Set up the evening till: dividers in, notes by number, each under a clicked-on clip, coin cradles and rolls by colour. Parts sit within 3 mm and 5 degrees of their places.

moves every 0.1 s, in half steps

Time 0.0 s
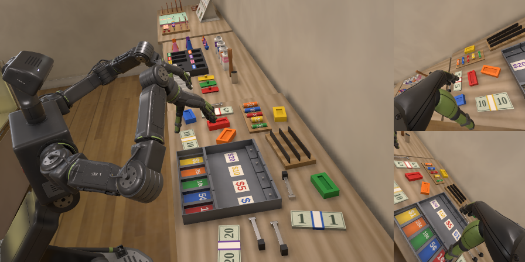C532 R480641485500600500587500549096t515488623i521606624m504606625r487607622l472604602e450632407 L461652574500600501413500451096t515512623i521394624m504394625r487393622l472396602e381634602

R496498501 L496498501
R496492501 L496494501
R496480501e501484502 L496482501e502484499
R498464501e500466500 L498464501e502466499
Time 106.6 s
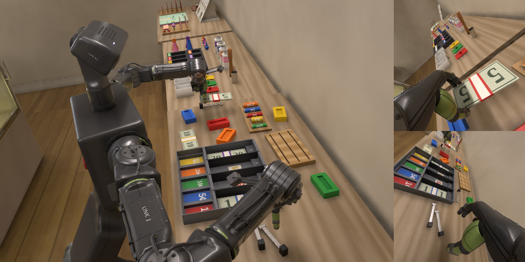C532 R533666408500600500528500596077t515501624i524592626m506593625r490541566l478539559e475620331 L486687622500600500508500400059t515489625i523415625m506415625r490458556l478459551e412636586

hold
L500496489500506500500
L503496478500512500500
L507496466501522502500
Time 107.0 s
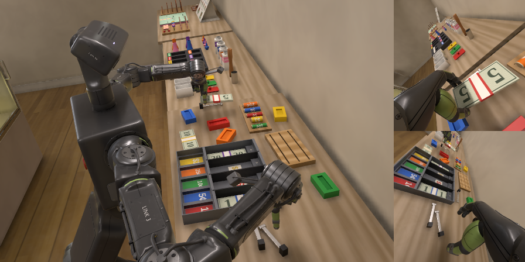C532 R533666408500600500528500596077t515501624i524592626m506593625r490541566l478539559e475620331 L487687619500600500501500400059t515489625i523415625m506415625r490458556l478459551e411636586

L511494454501530504500
L512494445501534504500
L513494440499538503500
L514494440499538503500
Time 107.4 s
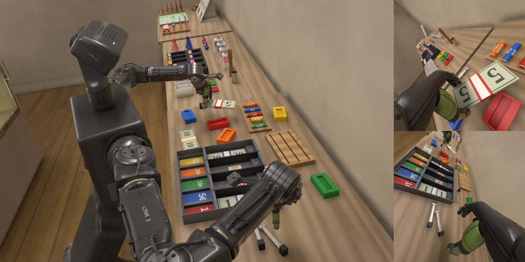C532 R533666408500600500528500596077t515501624i524592626m506593625r490541566l478539559e475620331 L489686609497600501478500402059t515489625i523415625m506415625r490458556l478459551e408635586

L515494441501538504500
L515494441501538504500t503450483m500526494l500499500
L514494440501538502500
L514494440501538502500
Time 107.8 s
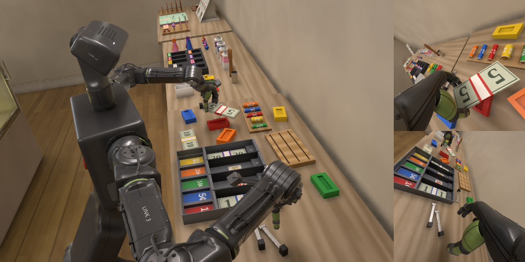C532 R533666408500600500528500596077t515501624i524592626m506593625r490541566l478539559e475620331 L493686596494600503451500413059t514489625i524415625m506415625r490457556l478458551e408635586

L513494440501538504500
L513494440503538503500
L513494440503538501500
L513494440501538502500e506498500
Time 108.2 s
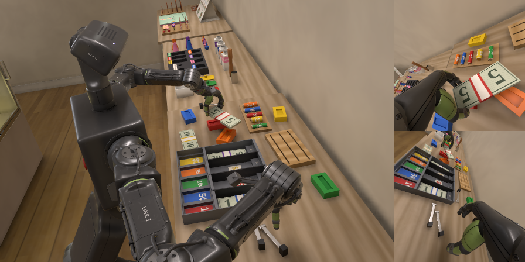C532 R533666408500600500528500596077t515501624i524592626m506593625r490541566l478539559e475620331 L496685583493600507428500430059t514489625i524415625m506414625r490457556l478458551e408636586

L513494440503538501500e513494500
L514494440503538501500
L513494440503538501500
L513494440503536501500
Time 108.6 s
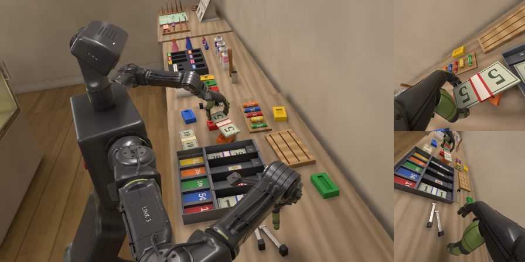C532 R533666408500600500528500596077t515501624i524592626m506593625r490541566l478539559e475620331 L500684569494599512410500457059t513489625i524415625m506414625r490457556l478458551e411636586

L513494440503538501500
L513494440503538501500t506451483m499527493
L513494440504538501500
L511494441504538499500
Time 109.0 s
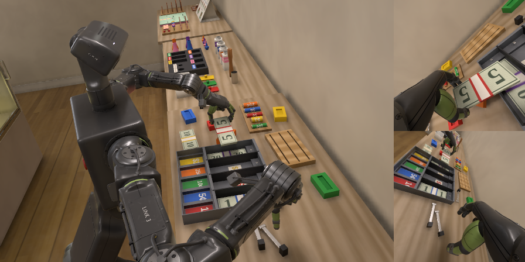C532 R533666408500600500528500596077t515501624i524592626m506593625r490541566l478539559e475620331 L503683557497599516402500480059t514489624i524415625m506415625r490457556l478458551e415637585

L511494441502538499500
L511494441502536499500
L513494440504538499500
L513494440504538499500
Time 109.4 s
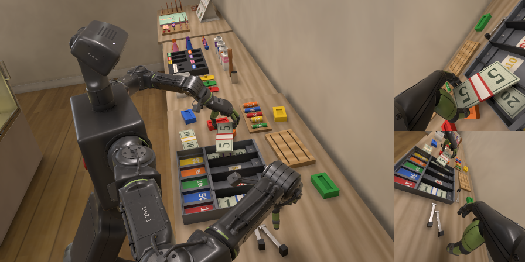C532 R533666408500600500528500596077t515501624i524592626m506593625r490541566l478539559e475620331 L506683545502598519400500509059t514489624i524415625m506415625r490457556l478458551e421639584

L511494441504538499500
L511494441504538499500e533498492
L511494441504538499500
L511494443501538497500
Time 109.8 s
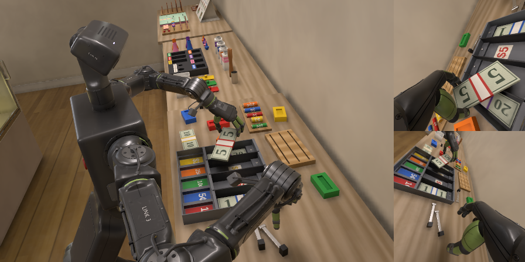C532 R533666408500600500528500596077t515501624i524592626m506593625r490541566l478539559e475620331 L510682530509597521409500541059t514489624i524415625m506415625r490457556l478458551e428639583

L511496443501538497500
L511494443503538497500
L511494443503536497500
L511494443503536497500
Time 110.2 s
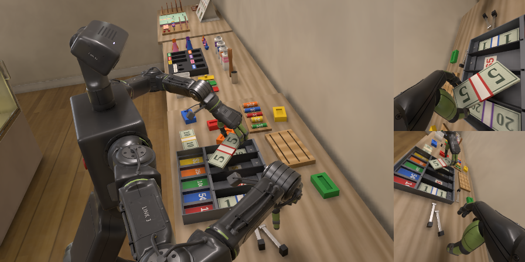C532 R533666408500600500528500596077t515501624i524592626m506593625r490541566l478539559e475620331 L514681517517597520424500564059t514489624i524415625m506415625r490457556l478458551e436640580

L510494443501538497500
L510494443501538497500t506450483
L510494445501538496500
L511494443501538496500
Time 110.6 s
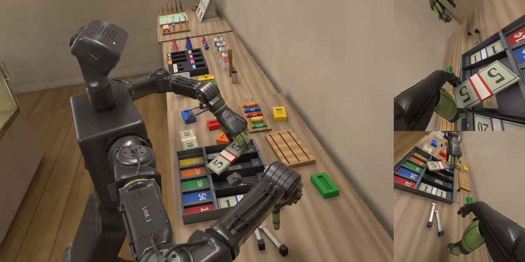C532 R533666407500600500528500596077t515501624i524592626m506593625r490541566l478539559e475620331 L517681506523596516442500582059t515489624i524415625m506415625r490457556l478458551e444641576

L511494443502538495500
L512494445502536495500
L510494445501536496500e542492474
L509494448499536496500
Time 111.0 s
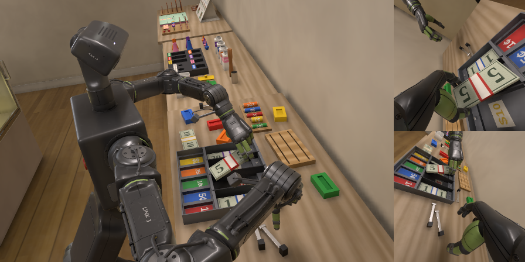C532 R533667407500600500528500596077t515501624i524592626m506593625r490541566l478539559e475620331 L520680493530595511468500595059t516489624i524415625m506415625r490457556l478458551e454640570

L508494452499532496500
L506494464499524498500
L502496476499518498500
L500496489
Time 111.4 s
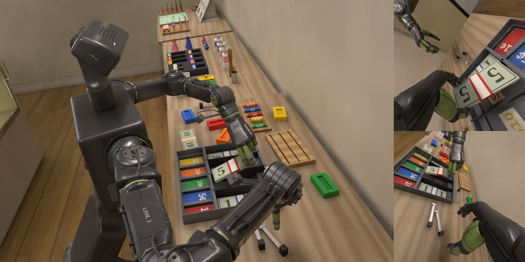C532 R533666407500600500528500596077t515501624i524592626m506593625r490541566l478539559e475620331 L522679484534594504488500599059t516489624i524415625m506415625r490457556l478458551e460640566

L497498499500502500500
hold
hold
hold
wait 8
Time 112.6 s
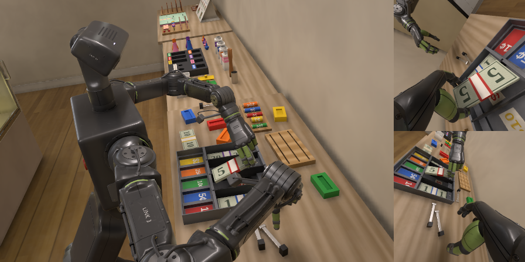C532 R533666408500600500528500596077t515501624i524592626m506593625r490541566l478539559e475620331 L522679484533594504488500599059t516489624i524415625m506415625r490457556l478458551e460640565

L497510503501500502500t503450483
L497524503501500504500
L498536501501502504500
L498544501501502504500
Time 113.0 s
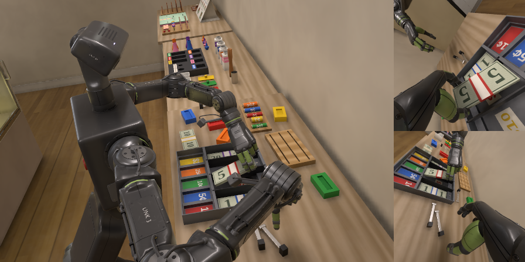C532 R533666408500600500528500596077t515501624i524592626m506593625r490541566l478539559e475620331 L522686485531595505488499599059t515489624i524415625m506415625r490457556l478458551e460643565

L496546501
L496542501
L496534501
L496524501t503461490i498521497m500520496
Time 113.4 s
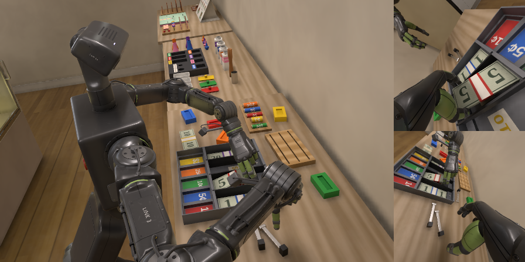C532 R533666408500600500528500596077t515501624i524592626m506593625r490541566l478539559e475620331 L522695485530595505489499599059t515489624i524415625m506415625r490457556l478458551e459647564

L498510501t501486499i499507500m500507499
Lt500501500i500499500m500499500
Lt500503500i500497500m500497500
Lt500504499i500495500m500495500
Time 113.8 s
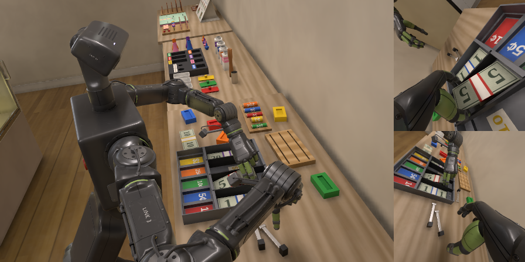C532 R533666407500600500528500596077t515501624i524592626m506593625r490541566l478539559e475620331 L522696485531595505489499599065t515493624i523413625m506413625r490457556l478458551e459648563

Lt500513499i500487500m500487500r500500503l501502502
Lt500510499i500491500m500491500r500501504l500501503
Lt500505500i500498500m500498500r500502507l500501504
Lt500498500i500505499m500504500r500501504l500501503
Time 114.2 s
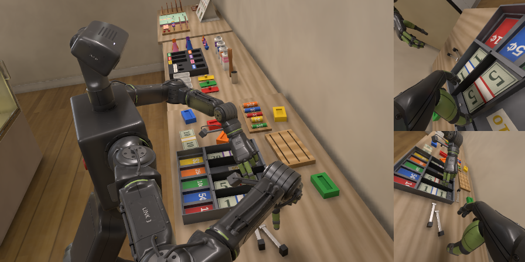C532 R533666407500600500528500596077t515501624i524592626m506593625r490541566l478539559e475620331 L522695485530595505489499599082t515502624i523405626m506404625r490459561l478459554e459648563

Lt500497501i500504500r500500504l501503504
Lr500500502l501502503
Lr500500502l501500504
Lt500499500r500500502l501500502
Lt501500500i500499500r500500502l500500501
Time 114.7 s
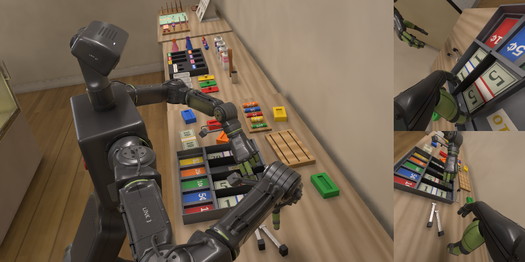C532 R533666408500600500528500596077t515501624i524592626m506593625r490541566l478539559e475620331 L522695485530595505489499599077t515499624i523408626m506407625r490459565l479461559e459648563

L499484503t500501500r500501501l500500501
L497468503t500501500r500501501
L489448510500504500500
L478442521501510502500
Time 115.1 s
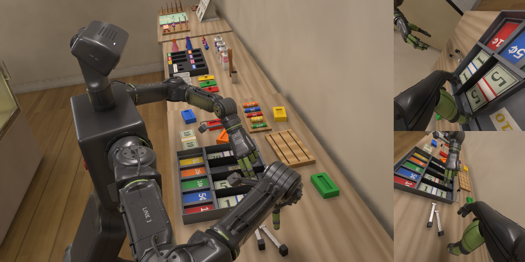C532 R533666408500600500528500596077t515501624i524592626m506593625r490541566l478539559e475620331 L522691485530595505489499599078t515500624i523407626m506407625r490460566l479461560e459645565

L457458539499520504500
L439482556499528509500
L432498565499534509500e448490540
L430502565501536508500
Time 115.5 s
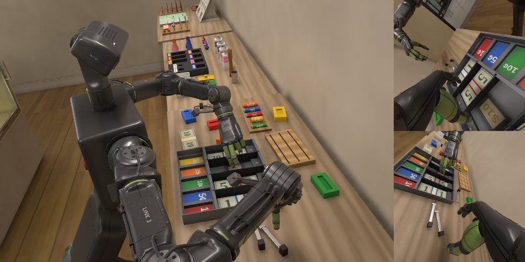C532 R533666408500600500528500596077t515501624i524592626m506593625r490541566l478539559e475620331 L512684494527596500505499600078t515500624i523407626m506407625r490460566l479461560e450642572

L430504565501534510500
L431504563501534510500
L430506565503536509500
L430506565503536509500
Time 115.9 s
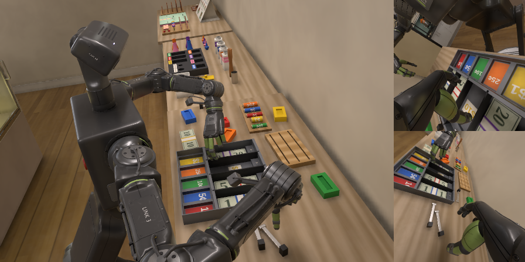C532 R533666408500600500528500596077t515501624i524592626m506593625r490541566l478539559e475620331 L495685510519598494535499594078t515500624i523407626m506407625r490460566l479461560e439641579

L430504565503534509500
L430504565503534509500e456482520
L429506564505536509500
L429506564507536508500
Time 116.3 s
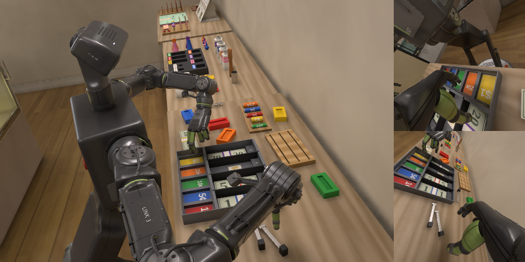C532 R533666408500600500528500596077t515501624i524592626m506593625r490541566l478539559e475620331 L480686523511599493558499582078t515500624i523407626m506407625r490460566l479461560e429638583

L429504564507534508500
L429504564507534508500
L431504563506534506500
L431506563506534506500
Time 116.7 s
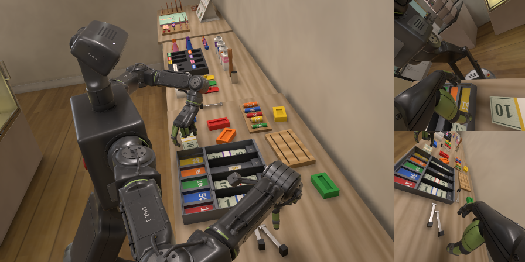C532 R533666408500600500528500596077t515501624i524592626m506593625r490541566l478539559e475620331 L465687537505600495577499564078t515500624i523407626m506407625r490460566l479461560e419635585

L434506560506532506500
L440504551506530506500
L455502540506522504500
L471500525505514502500
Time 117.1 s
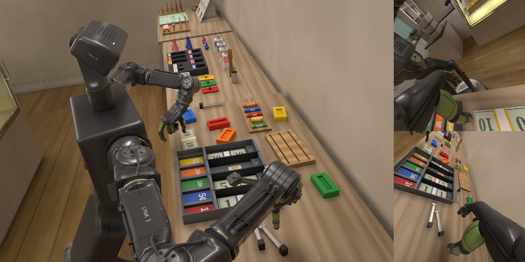C532 R533666408500600500528500596077t515501624i524592626m506593625r490541566l478539559e475620331 L452688548501600498588500547078t515500624i523407626m506407625r490460566l479461560e410633586

L485500512
L495500504503502501500
hold
hold
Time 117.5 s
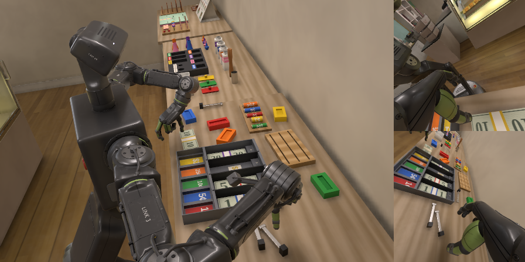C532 R533666408500600500528500596077t515501624i524592626m506593625r490541566l478539559e475620331 L451688550500600500590500544078t515500624i523407626m506407625r490460566l479461560e409633586

hold
hold
L497498499
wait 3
B500502495
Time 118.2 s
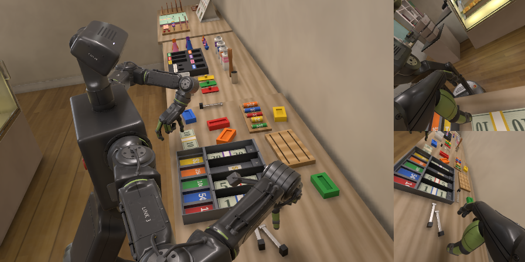C532 R533666408500600500528500596077t515501624i524592626m506593625r490541566l478539559e475620331 L451688549500600500590500544078t515500624i523407626m506407625r490460566l479461560e409633586

B499508482
L498500501 B497515464
B496522449
B496526441
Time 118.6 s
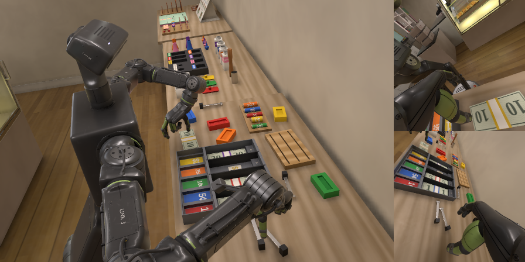C532 R523667400500600500539500592077t515501624i524592626m506593625r490541566l478539559e460620331 L458688551500600500594500533078t515500624i523407626m506407625r490460566l479461560e418633592

B497526440
B497522447
B498516461
B499509479
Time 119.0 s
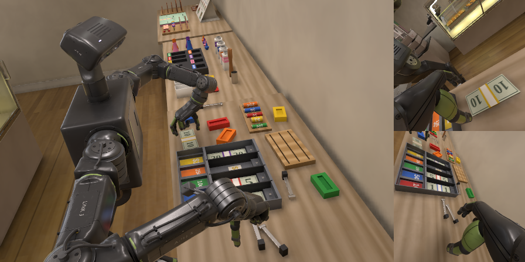C532 R511666396500600500552500586077t515501624i524592626m506593625r490541566l478539559e436620335 L467689553500600500598500520078t515500624i523407626m506407625r490460566l479461560e436633599

hold
hold
hold
hold
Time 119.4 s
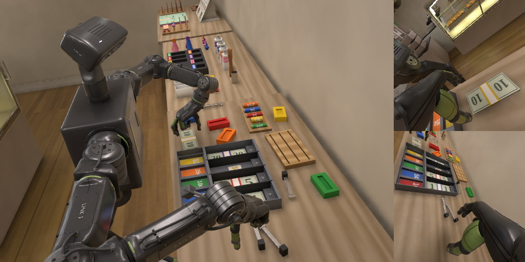C532 R511667394500600500552500585077t515501624i524592626m506593625r490541566l478539559e435620335 L468688552500600500598500519078t515500624i523407626m506407625r490460566l479461560e437633599

R497496503
hold
hold
hold
L498500501
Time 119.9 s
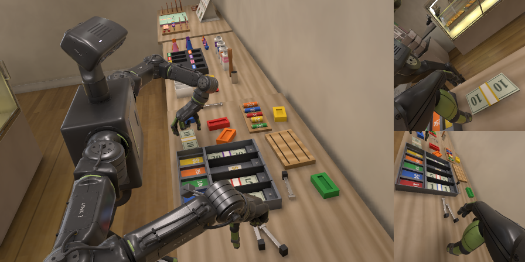C532 R510666394500600500552500585077t515501624i524592626m506593625r490541566l478539559e435620335 L468688553500600500598500519078t515500624i523407626m506407625r490460566l479461560e437633599

L498514501
L499530503
L499550503500502500500
L499564504
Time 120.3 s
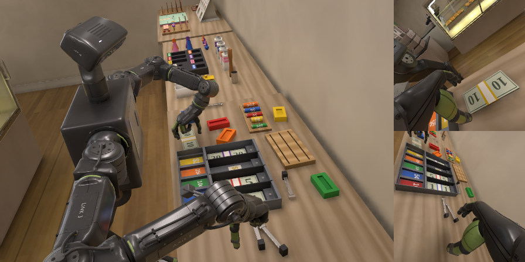C532 R510666394500600500552500585077t515501624i524592626m506593625r490541566l478539559e435620335 L468693553500600500598500519078t515500624i523407626m506407625r490460566l479461560e437635599

L499564503500502500500
L499554503
L496540501
L498526501
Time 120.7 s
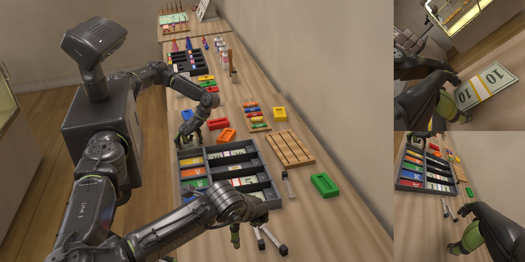C532 R510666394500600500552500585077t515501624i524592626m506593625r490541566l478539559e435620335 L468707554500600500598500518078t515500624i523407626m506407625r490460566l479461560e438640598

L498512501
L498504501
Lt500495500i500504500m500506501
hold
Li500504500
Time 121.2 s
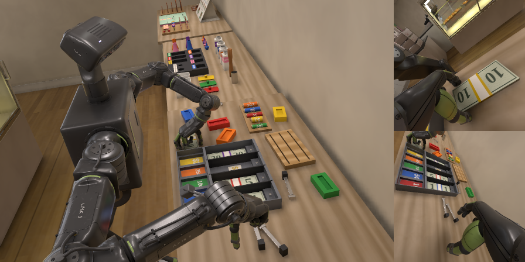C532 R510666394500600500552500585077t515501624i524592626m506593625r490541566l478539559e435620335 L468708554499600500598501517075t515499624i523410625m507408625r490460566l479461560e439640597

Lt500495500i500504500
Lt500494500i500504500
Li500504500m500501500
Lt500494500i500505500
Lt500494500
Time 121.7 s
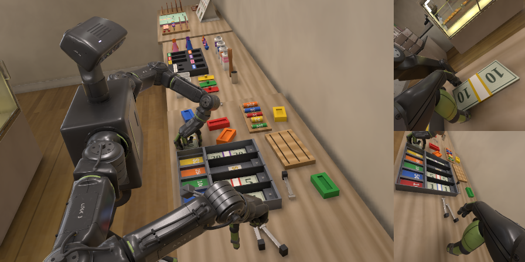C532 R510666394500600500552500585077t515501624i524592626m506593625r490541566l478539559e435620335 L468708554499600500598501517069t515495624i523414625m507408625r490460566l479461560e439640597

Li500505500m500501500
Lt500498500i500501500
Lt501480499i500509500m499510500r500500498l500500498
Lt502462493i499519498m499519498r500500497
Lt504449486i498526496m499525496l501500497
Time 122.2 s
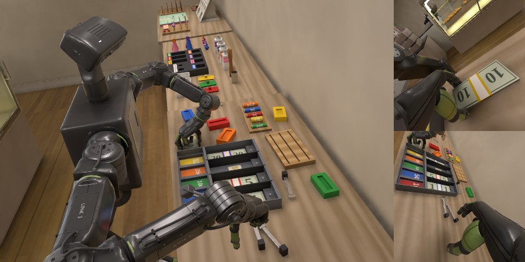C532 R510666394500600500552500585077t515501624i524592626m506593625r490541566l478539559e435620335 L468708554500600500598500517061t515491624i524415626m506414625r490460565l479461559e439640597

Li498528495m500518496r500500497l501499497
Lt505450483i497532493m500522495r500500497
Ll501500498
Lr500500497l500500498
hold
Lr499500497l500500498
L498498501
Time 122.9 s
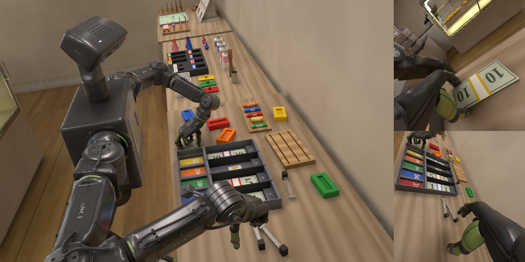C532 R510666394500600500552500585077t515501624i524592626m506593625r490541566l478539559e435620335 L468708554500600501598500517059t515489624i524415625m506414625r491460559l479460554e439640597

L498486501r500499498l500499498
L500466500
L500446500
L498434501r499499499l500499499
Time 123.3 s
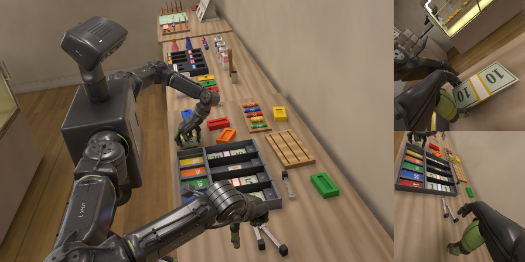C532 R510666394500600500552500585077t515501624i524592626m506593625r490541566l478539559e435620335 L468702554500600500598500517059t514489624i523415625m506415625r491459557l479459552e438638598

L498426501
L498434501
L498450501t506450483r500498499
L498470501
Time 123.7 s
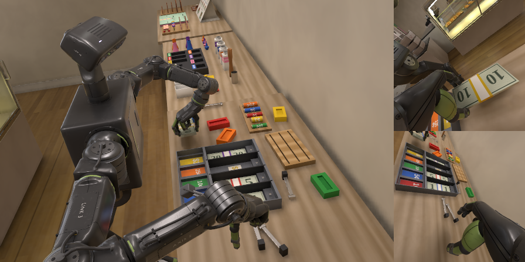C532 R510666394500600500552500585077t515501624i524592626m506593625r490541566l478539559e435620335 L468690554500600500598500517059t514489624i523415625m506415625r490459556l478459551e437634599

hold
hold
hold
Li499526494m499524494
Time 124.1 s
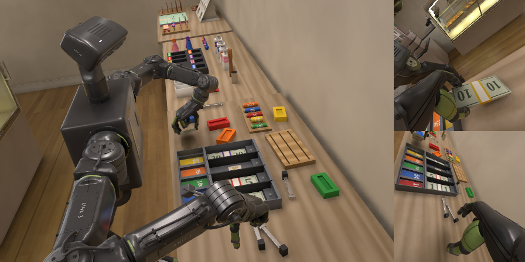C532 R510666394500600500552500585077t515501624i524592626m506593625r490541566l478539559e435620335 L468687554500600500598500518056t515488624i523420625m506413625r490457556l478459551e437634599

L498500501
L499512503503500501500
L499526503504500501500e508502497
L499536503507500502500
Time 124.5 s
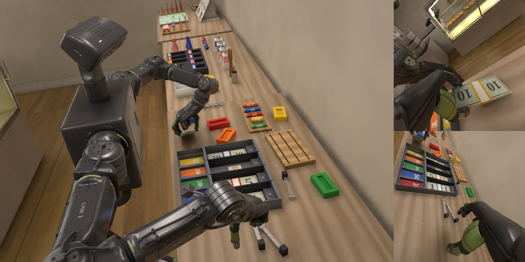C532 R510666394500600500552500585077t515501624i524592626m506593625r490541566l478539559e435620335 L468691554499600502598500517056t515488624i523420625m506413625r490457556l478459551e437634599

L499540504507500502500
L498544505508500504500
L497542503507500502500
L499532503509500501500
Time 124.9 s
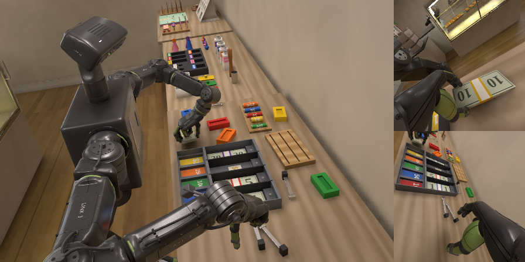C532 R510666394500600500552500585077t515501624i524592626m506593625r490541566l478539559e435620335 L468700555497600508598502518056t515488624i524419625m506413626r490457556l478459551e440638597

L500520500509500501500
L499512498506500500500t503458482i499513497m501541487
L497510497506500500500i499506500m501544485
L497510497506500500500
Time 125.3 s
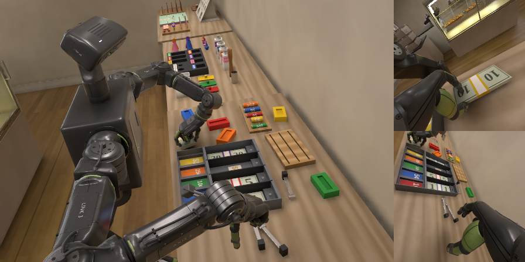C532 R510666394500600500552500585077t515501624i524592626m506593625r490541566l478539559e435620335 L468704555496599514598501518037t517477623i522442621m505408627r490457556l478459551e443640596

L499510498507500502500t502458482i500502500
L499510498507500502500
L499510498508500499500
L499510498508502499500
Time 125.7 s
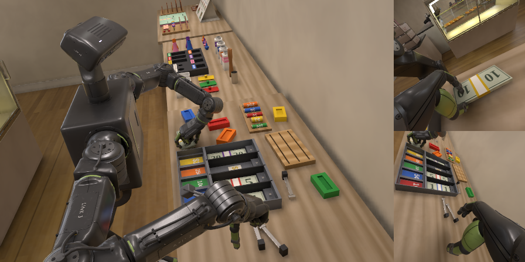C532 R510666394500600500552500585077t515501624i524592626m506593625r490541566l478539559e435620335 L468705554495598520598502518037t517477624i522443621m505408626r490457556l478459551e445642595

L499514498506502500500t501467488i500501501m500531493
L498516501504500499500t500488497i499500500m500512499
L498514501t500501500i500499500m500499500
Lt500502500i500496501m500496501
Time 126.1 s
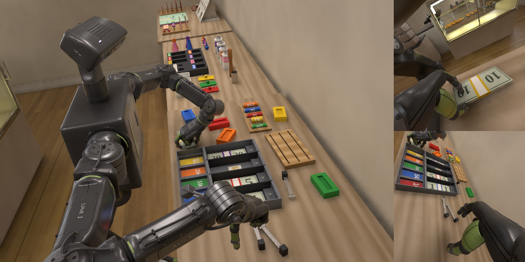C532 R510666394500600500552500585077t515501624i524592626m506593625r490541566l478539559e435620335 L468706554493597523598503518038t517479624i522443621m506408625r490457556l478459551e447643594

Lt500504499i500494501m499494501
Lt499521499i502469504m499484501r500502504l500501501
Lt499524499i501460502m499481500r500501504l501502505
Lt499516500i501459499m499479499r500502507l500501504
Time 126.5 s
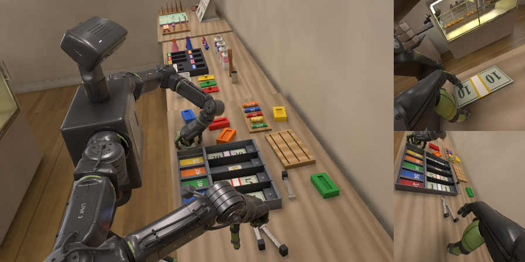C532 R510666394500600500552500585077t515501624i524592626m506593625r490541566l478539559e435620335 L468706554493597523598503518073t516496624i524422624m506395626r490459559l478460553e447643594

Lt499504501i500472499m500495499l500501503
Li500491499m500503500r500500504l500500502
Lt500498501i500508502m500508501r500500502
Li500511502m500509500r500500502l501500502
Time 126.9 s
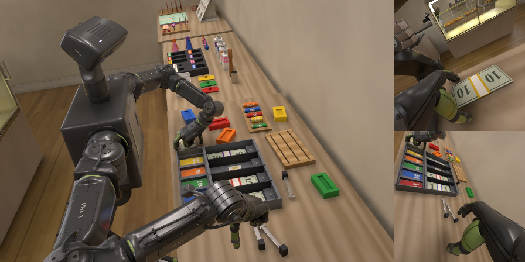C532 R510666394500600500552500585077t515501624i524592626m506593625r490541566l478539559e435620335 L468708554494597523598501518090t515501625i524398624m506393625r490459564l478460556e447643594

Lt500499500m500510500
Li500504501m500510500r500500502l500500502
Lm500508500l500500502
hold
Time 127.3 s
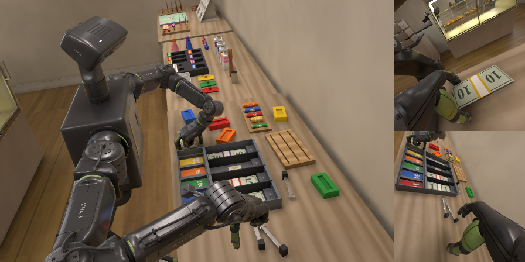C532 R510666394500600500552500585077t515501624i524592626m506593625r490541566l478539559e435620335 L468707554495597523598501518079t515500625i524406625m506405625r490459566l478461559e446643594

hold
hold
L497498503496500499500
L494498506491500499500
